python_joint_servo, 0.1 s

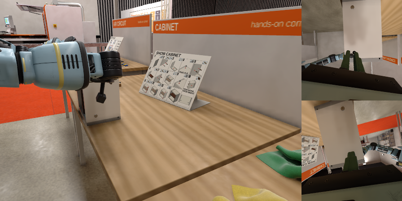R joints 91 49 -68 61 145 -80 90, 588 -274 975, 1 93 -36, -100 1 1, 0. L joints 78 27 -43 77 109 -72 102, 582 66 985, -3 -92 -40, 96 -14 25, 13. Torso joints 429. Base. Camera 433 -996 1139, 45 83 -33, 88 -47 1
right.servo_j([1.588, 0.863, -1.189, 1.058, 2.522, -1.396, 1.570])
right.gripper.move(0.000)
left.servo_j([1.363, 0.477, -0.745, 1.341, 1.900, -1.261, 1.774])
left.gripper.move(0.013)
torso.move(0.429)
base.move(0.000, 0.000, 0.000)

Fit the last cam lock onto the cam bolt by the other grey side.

right.servo_j([1.589, 0.865, -1.188, 1.063, 2.523, -1.395, 1.572])
left.servo_j([1.342, 0.449, -0.759, 1.335, 1.915, -1.158, 1.867])
left.gripper.move(0.000)
